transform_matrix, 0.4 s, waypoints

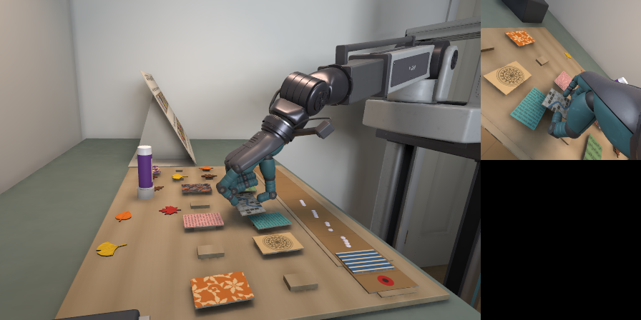R 715 236 890, -1 1 -100, 100 4 -1, 16, tips 17 22 105, 17 74 105, 7 33 76, -8 29 69, -17 31 61. Base. Camera 908 666 1100, -36 -90 -26, -93 36 5
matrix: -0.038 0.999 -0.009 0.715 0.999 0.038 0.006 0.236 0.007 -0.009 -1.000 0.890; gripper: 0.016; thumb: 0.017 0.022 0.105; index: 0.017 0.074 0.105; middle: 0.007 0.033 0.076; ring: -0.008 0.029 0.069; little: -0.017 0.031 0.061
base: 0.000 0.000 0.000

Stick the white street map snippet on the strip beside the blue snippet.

matrix: 0.452 0.892 -0.011 0.681 0.892 -0.452 0.005 0.274 0.000 -0.012 -1.000 0.890; gripper: 0.001; thumb: 0.017 0.026 0.104; index: 0.017 0.070 0.104; middle: 0.007 0.033 0.075; ring: -0.008 0.029 0.068; little: -0.017 0.032 0.061
